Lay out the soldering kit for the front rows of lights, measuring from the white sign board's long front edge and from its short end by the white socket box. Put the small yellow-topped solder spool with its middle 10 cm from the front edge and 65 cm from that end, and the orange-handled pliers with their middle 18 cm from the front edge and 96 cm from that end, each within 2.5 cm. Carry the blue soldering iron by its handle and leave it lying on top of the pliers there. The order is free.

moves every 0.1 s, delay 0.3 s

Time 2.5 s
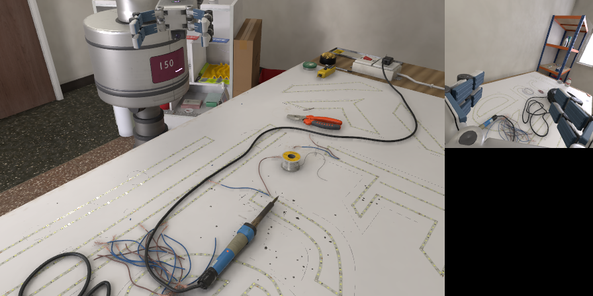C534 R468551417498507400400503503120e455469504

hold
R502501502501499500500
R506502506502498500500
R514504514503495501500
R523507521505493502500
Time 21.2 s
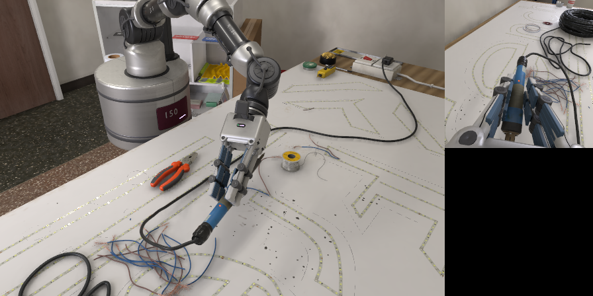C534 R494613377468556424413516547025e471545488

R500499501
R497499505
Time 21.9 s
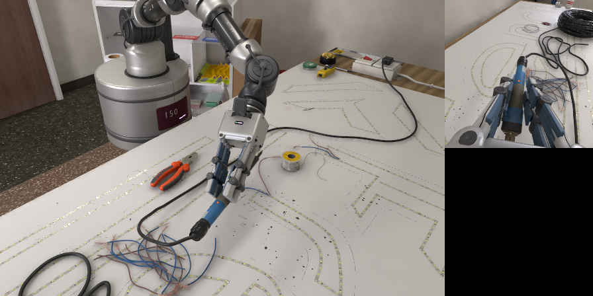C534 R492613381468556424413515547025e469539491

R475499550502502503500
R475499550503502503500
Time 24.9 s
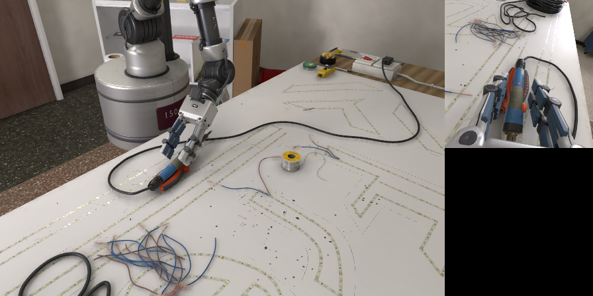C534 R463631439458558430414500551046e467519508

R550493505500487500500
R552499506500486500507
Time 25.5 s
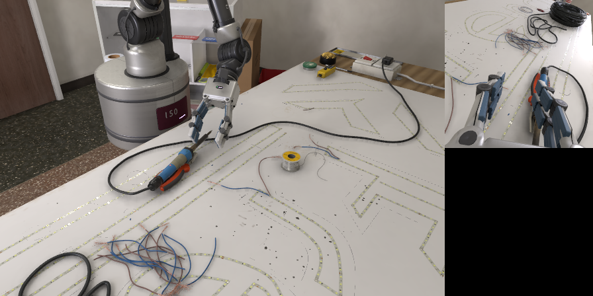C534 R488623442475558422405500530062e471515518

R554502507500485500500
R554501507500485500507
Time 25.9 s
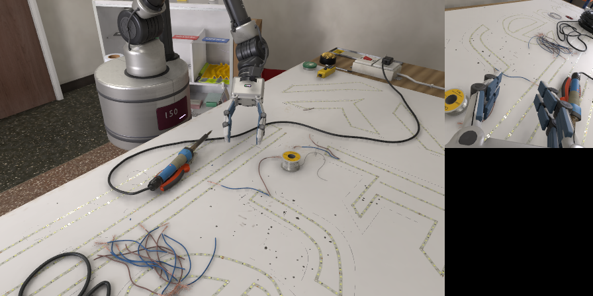C534 R512623445492558419400500510072e477518521

R539501505500490500500
R530501504500492500500
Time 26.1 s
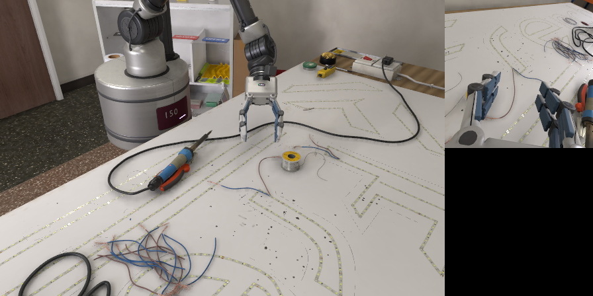C534 R523624447500559419400500499077e480520523

R520501502500494499500
R512500501500496499500
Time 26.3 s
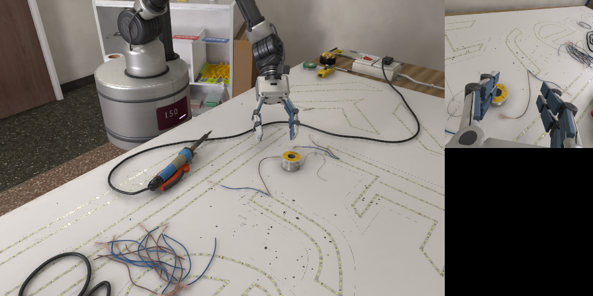C534 R532624448506559419400500492079e482522524

R506500501
hold
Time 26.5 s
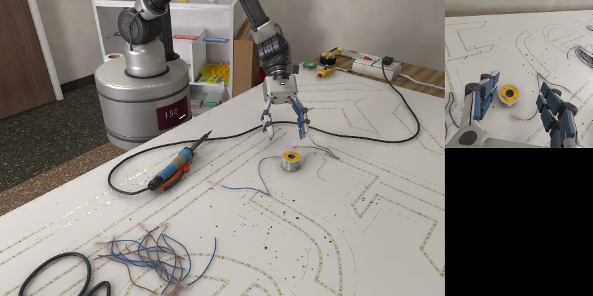C534 R537624448510559420401500488079e484523524

hold
hold
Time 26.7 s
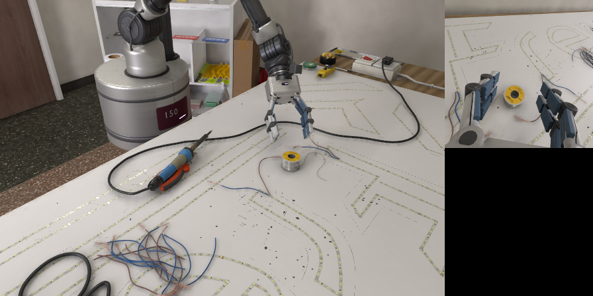C534 R538624449512559420401500486079e484523524

hold
R500503496500500500491
R500508492
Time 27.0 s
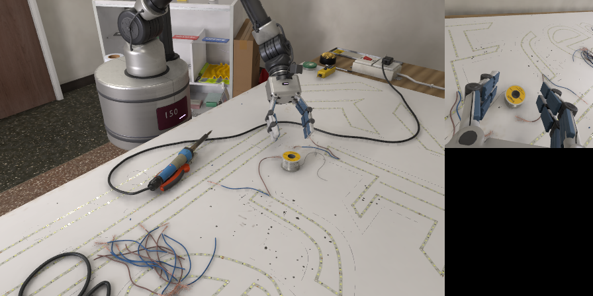C534 R538624449512559420401500486079e484523524

R501517488
R501523486
R501524489
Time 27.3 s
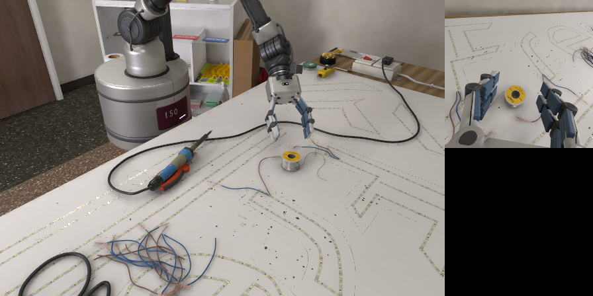C534 R538625448512559420401500486076e484525523

R501520493
R501515497
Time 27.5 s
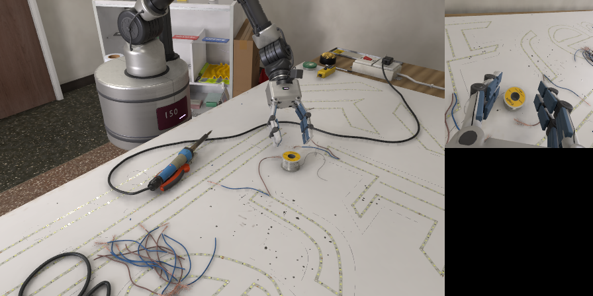C534 R538629445512559420401500486070e486529520

R500510499
R500505499
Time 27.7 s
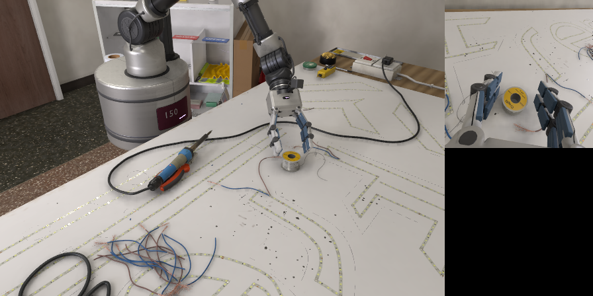C534 R539634443511559420401500486070e488532518

hold
hold
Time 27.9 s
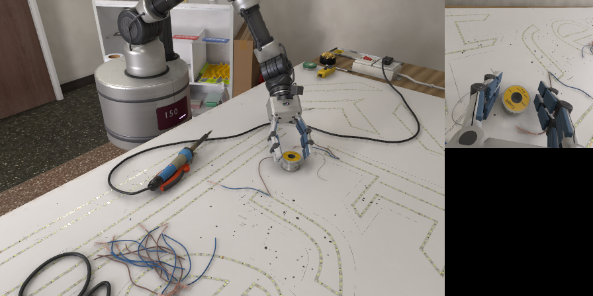C534 R539637442511559420401500486070e489534517

R500500501500500500477
hold
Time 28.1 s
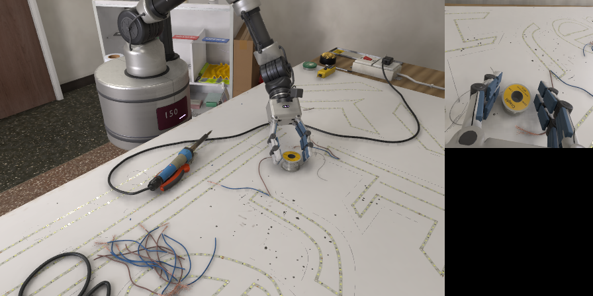C534 R539638442512559420401500486070e489534517

hold
hold
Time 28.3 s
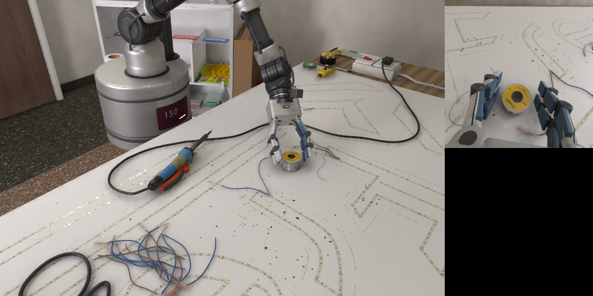C534 R539638442512559420401500486070e489534517

hold
hold
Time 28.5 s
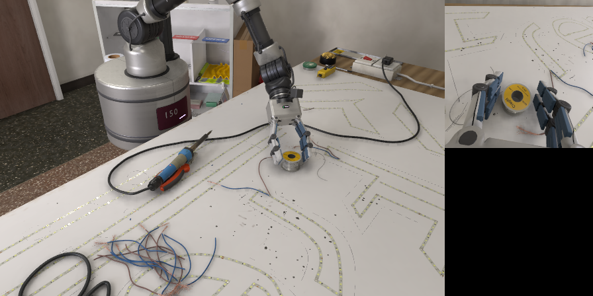C534 R539638442512559420401500486060e489534517

R500499500
R500495500500500500494
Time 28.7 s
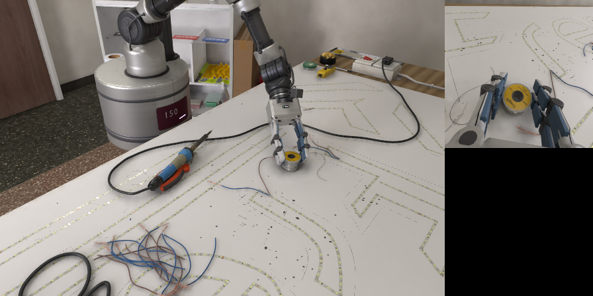C534 R539638442512559420401500486051e489534517

R500490500
R499482501
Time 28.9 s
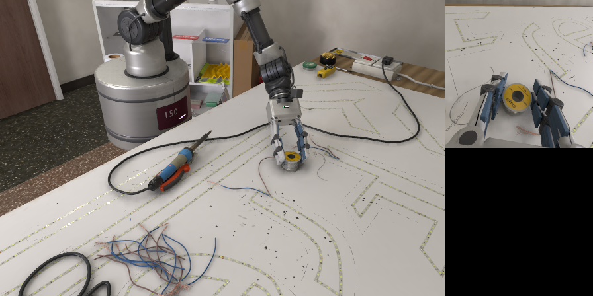C534 R539638442512559420401500486051e489534517

R497477503
R496476506
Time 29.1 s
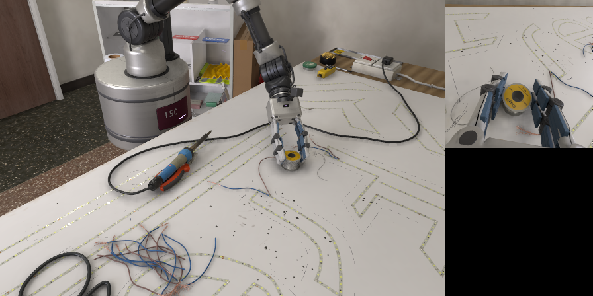C534 R539636442512559420401500486051e488533518

R495479507
R496486505
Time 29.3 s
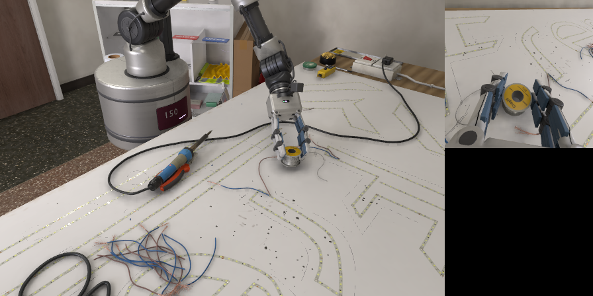C534 R538631443512559420401500486051e486529519

R498491503
hold
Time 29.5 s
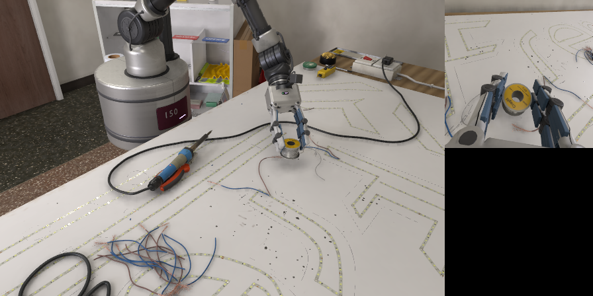C534 R537627444512559420401500486051e484525521

hold
hold
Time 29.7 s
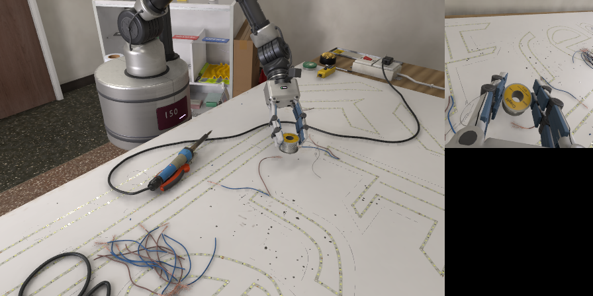C534 R537624445512559420401500486051e483524522

hold
hold
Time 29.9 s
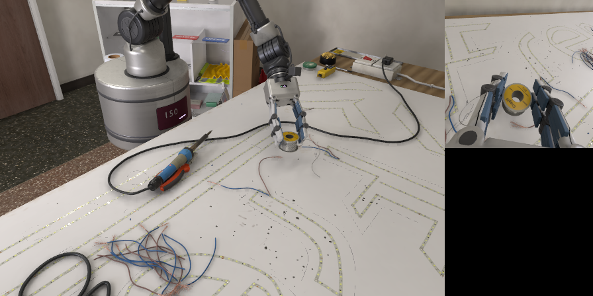C534 R537624445512559420401500486051e483524522

hold
hold
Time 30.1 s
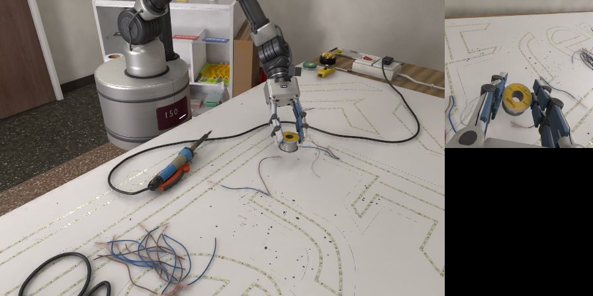C534 R537624445512559420401500486051e483524522

hold
R497499505
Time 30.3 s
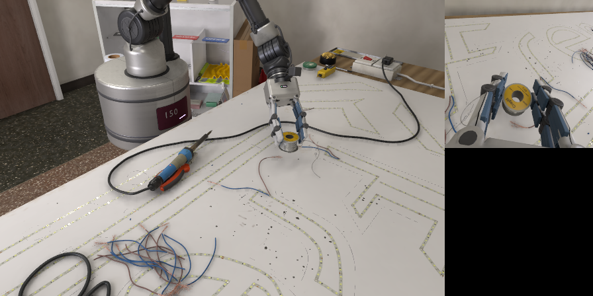C534 R537624445512559420401500486051e483524522

R493499511500501500500
R487499520500502500500
R482500529500504501500
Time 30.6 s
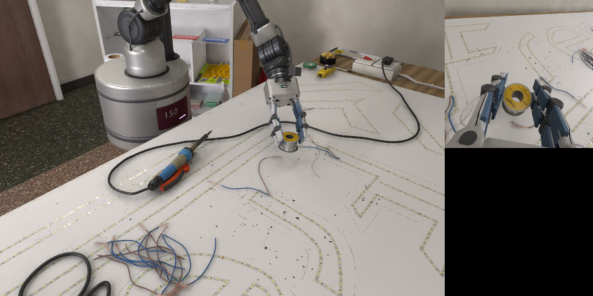C534 R536624446512559420401500486051e483523522

R477500538500505501500
R474501544500505500500
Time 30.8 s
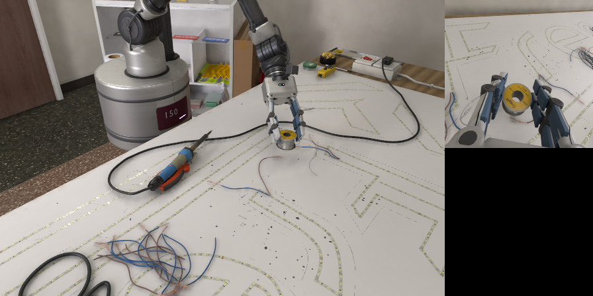C534 R533624450511559420401500487051e482521524

R472501546500505500500
R471500545500506501500
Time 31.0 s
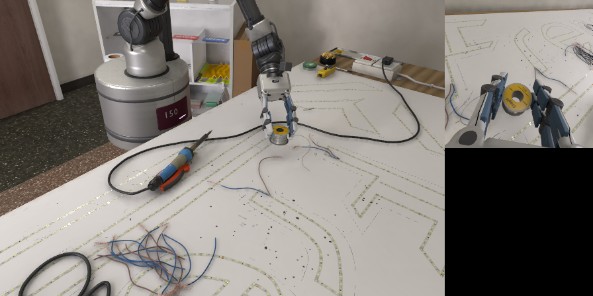C534 R529624458508559420400500491051e481519528

R471500546500506501500
R472501547500506500500
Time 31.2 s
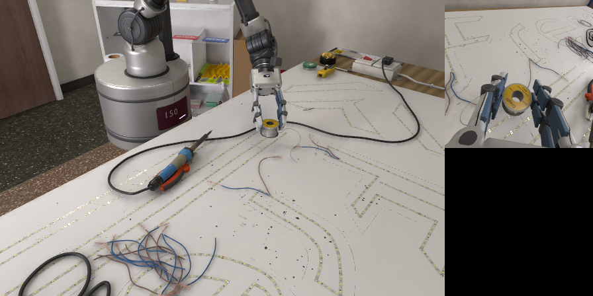C534 R523624467505559419400500494051e480516534

R472501546501506500500
R471501546501506501500
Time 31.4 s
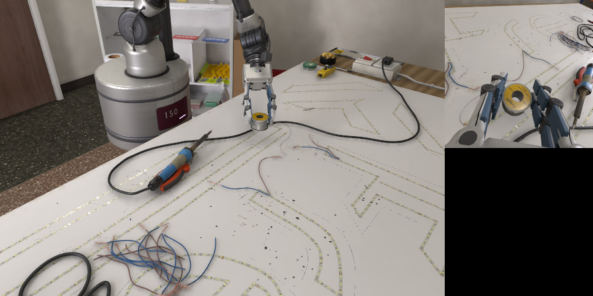C534 R516624477502558419400500498051e479513539

R472502545500505501500
R474506542500505500500
